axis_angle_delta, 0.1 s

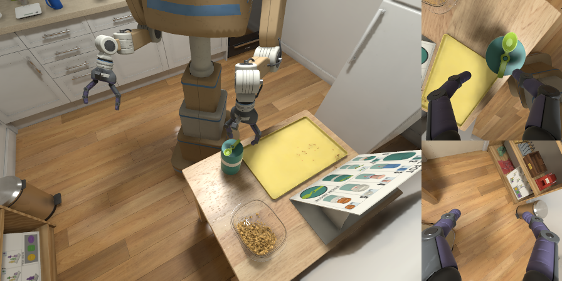R 379 -340 217, 61 -13 -78, 19 -93 31, 106, tips 0 -62 146, 0 61 147. L 426 266 203, 13 6 -99, -22 -97 -9, 70, tips 0 43 145, 0 -43 145. Base. Camera 871 262 805, -56 -15 -82, -23 97 -2

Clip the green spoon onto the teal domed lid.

right position: 0.0 0.0 0.0; gripper: 10.6; thumb: 0.0 0.0 -0.1; index: 0.0 0.0 0.0
left position: -1.1 2.0 1.0; rotation: -0.04 -0.73 0.68 8.9; gripper: 7.0; thumb: 0.0 0.0 -0.1; index: 0.0 0.0 0.0
base: 0.0 0.0 0.0
